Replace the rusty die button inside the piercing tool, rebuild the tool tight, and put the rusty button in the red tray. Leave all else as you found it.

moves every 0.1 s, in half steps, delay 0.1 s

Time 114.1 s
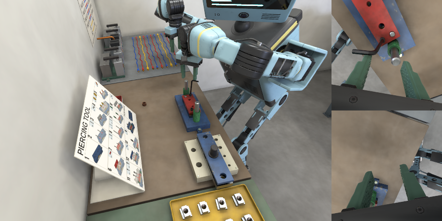C541 R507616508500600500576500565043e492584580 L519629449502600498412503548049e561573386

L442500491499470498500
L453502522497472499500
L474502544498472501500
L509500545500472500500
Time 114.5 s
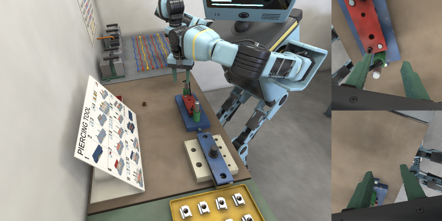C541 R507617508500600500576500565043e492584580 L509630450503600498403503526050e557574393

L538500532500470500500
L550500504501470502500
L549500473501472502500
L531500449500472500500e535486456
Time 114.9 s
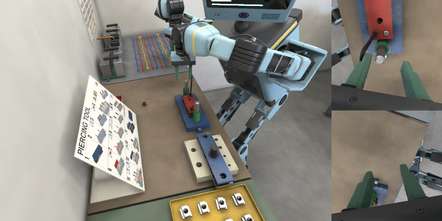C541 R507617508500600500576500565043e492584580 L516630453502600498400502507049e561571389

L500500438499470498500
L471500447499470498500
L450502471500472500500
L449502503500472500500
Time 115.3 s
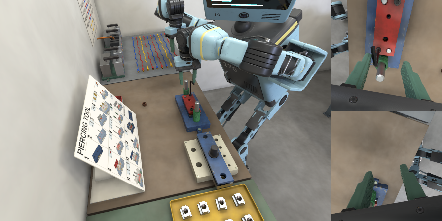C541 R507616508500600500576500565043e492584580 L515630442503600498401502484050e563570385

L465502531500470500500
L493500545498470501500
L524500544498472501500
L549500523500472500500
